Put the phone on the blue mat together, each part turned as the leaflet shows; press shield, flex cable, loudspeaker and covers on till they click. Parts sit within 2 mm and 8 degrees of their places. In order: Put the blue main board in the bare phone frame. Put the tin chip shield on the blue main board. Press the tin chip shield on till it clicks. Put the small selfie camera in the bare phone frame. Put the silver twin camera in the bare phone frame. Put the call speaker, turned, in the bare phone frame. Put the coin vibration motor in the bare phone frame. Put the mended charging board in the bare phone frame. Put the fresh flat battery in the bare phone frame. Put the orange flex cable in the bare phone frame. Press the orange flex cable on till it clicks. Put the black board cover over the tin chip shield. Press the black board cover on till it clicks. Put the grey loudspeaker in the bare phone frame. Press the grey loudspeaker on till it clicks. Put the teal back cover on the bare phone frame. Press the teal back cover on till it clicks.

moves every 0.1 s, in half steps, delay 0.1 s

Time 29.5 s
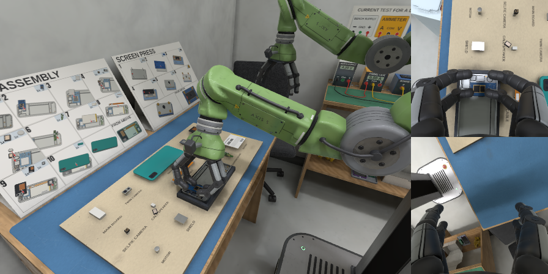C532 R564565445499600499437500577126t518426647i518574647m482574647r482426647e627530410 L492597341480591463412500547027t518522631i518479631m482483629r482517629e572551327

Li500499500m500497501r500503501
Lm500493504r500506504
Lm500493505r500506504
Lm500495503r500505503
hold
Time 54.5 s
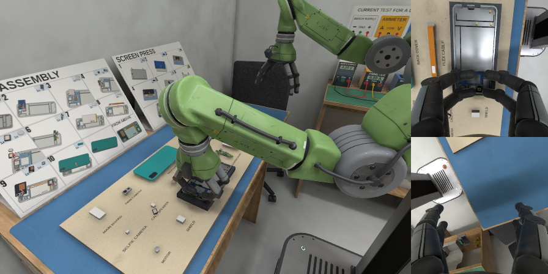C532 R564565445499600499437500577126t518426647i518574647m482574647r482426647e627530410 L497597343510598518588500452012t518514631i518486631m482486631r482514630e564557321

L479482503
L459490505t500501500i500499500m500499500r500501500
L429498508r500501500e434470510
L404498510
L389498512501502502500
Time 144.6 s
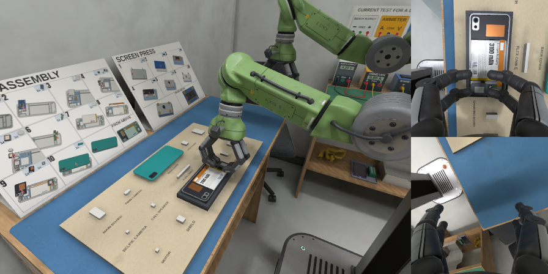C532 R564565445499600499437501577126t518426647i518574647m482574647r482426647e627530410 L509596362488597478413501549023t518520630i518480630m482479631r482521631e576544328

hold
Lm500506497
Lr500494497
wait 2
Lm500507497
L501500497
L499502498502498499500r500493497
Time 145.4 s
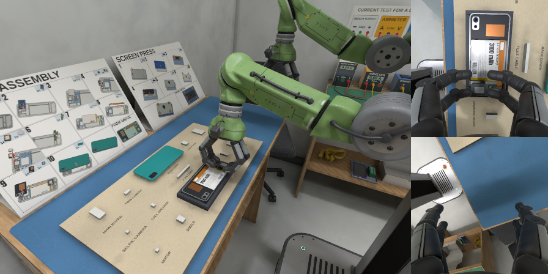C532 R564565445499600499437500577126t518426647i518574647m482574647r482426647e627530410 L509597362488597478413501549023t518520630i518480630m482479631r482521631e576544328

L499504498
L501504497
L501504497m500508497
hold
Lr500492497
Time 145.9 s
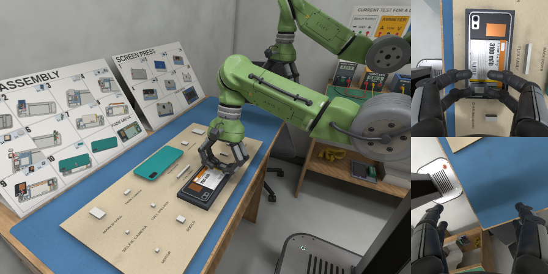C532 R564565445499600499437500577126t518426647i518574647m482574647r482426647e627530410 L508598362489597478412501548023t518520630i518480630m482479631r482521631e576545328

hold
Lm500509496
hold
hold
Lr500491496
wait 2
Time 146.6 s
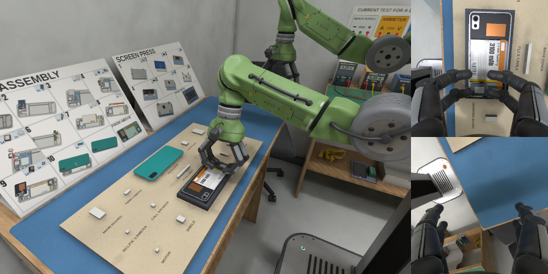C532 R564565445499600499437500577126t518426647i518574647m482574647r482426647e627530410 L508598362489597478412501548023t518520630i518480630m482479631r482521631e576545328

Lt500506500i500494500m500504496r500497496
Lm500503496
Lm500502497r500498497
L502498499m500501498r500498498
Lm500500499r500499499
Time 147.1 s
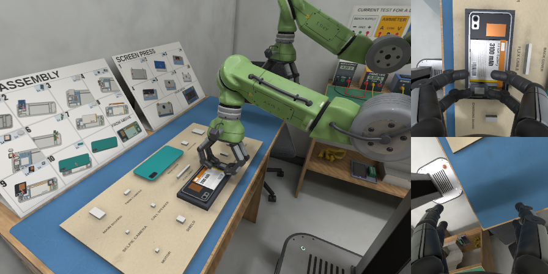C532 R564565445499600499437500577126t518426647i518574647m482574647r482426647e627530410 L508598362489597478412501548035t518525630i518475630m482479629r482521629e576545328

Lm500499500r500500499
Lr500501500
Lm500499501r500502501
Lm500497502r500503502
Lr500503502
hold
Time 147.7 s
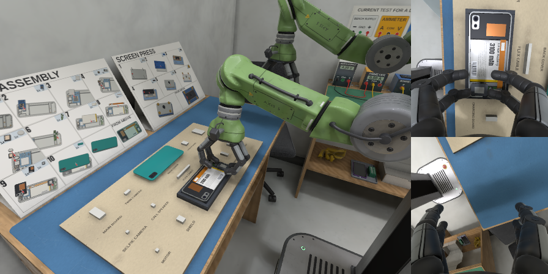C532 R564565445499600499437500577126t518426647i518574647m482574647r482426647e627530410 L508598362489597478412501548035t518526630i518475630m482477630r482523630e576545328

L502498499
L502494499
L502492499
hold
Lt500494500i500505500m500505500r500495500
L498500496504502498500
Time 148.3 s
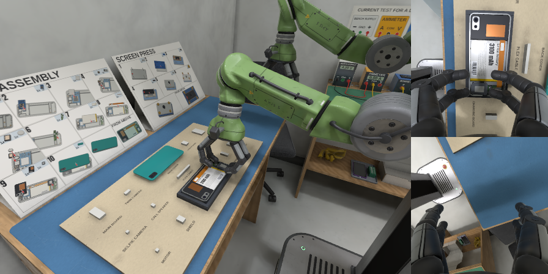C532 R564565445499600499437500577126t518426647i518574647m482574647r482426647e627530410 L509597362489597478412501548035t518526630i518475630m482475630r482525630e576544328

L498500495505504498500i500505500r500495500
L500500496506504499500t500498500i500505500m500505500r500495500
L501500497t500498500i500505500m500505500r500495500
Lt500498500i500504500
Lt500497500
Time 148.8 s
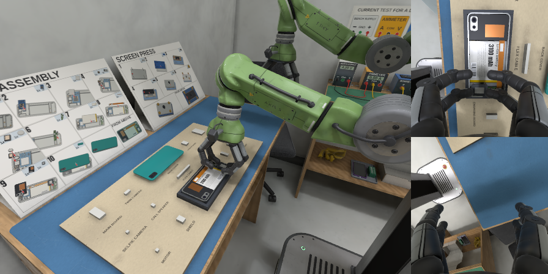C532 R564565445499600499437500577126t518426647i518574647m482574647r482426647e627530410 L508597362489598482414500550021t518519630i518482630m482482630r482517630e576545327

Lt500499499i500504498m500504498r500496498
Lt500491495i500515492m500515492r500485492
L501498497t500497501i500502501m500501501r500499501
Lt500493497i500509496m500509496r500491496
Lt500502503i500494504m500493504r500507504
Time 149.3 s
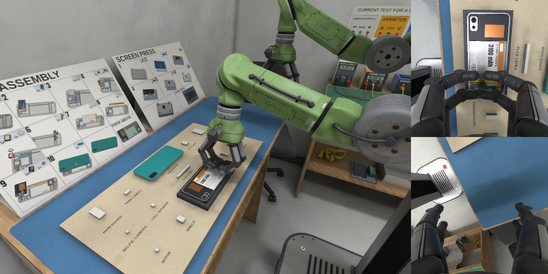C532 R564565445499600499437501577126t518426647i518574647m482574647r482426647e627530410 L508597362489598482414500550004t518512628i518492627m482493626r482507626e576545327

L502500499
L502504499
L502506499
L502506499
L501510497
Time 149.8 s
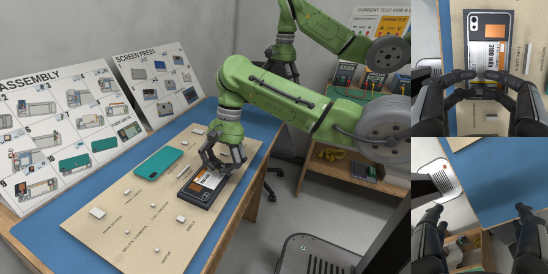C532 R564565445499600499437500577126t518426647i518574647m482574647r482426647e627530410 L508598361489598482414500550011t518514631i518487630m482486630r482514630e576545327

L501516497m500500501
L501522497r500501502
R500500500 L500528496
Lm500500503r500502503
L502526495m500501504r500503504
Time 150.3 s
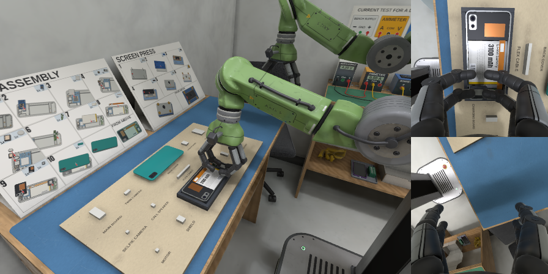C532 R565565445499600499437500577126t518426647i518574647m482574647r482426647e627530410 L508599362489598483414498550012t518514631i518487630m482485628r482512628e576546327

Lm500501505r500503505
L503524497
L503516497m500501506r500504506
L503506497
L504498498496500500500r500504505
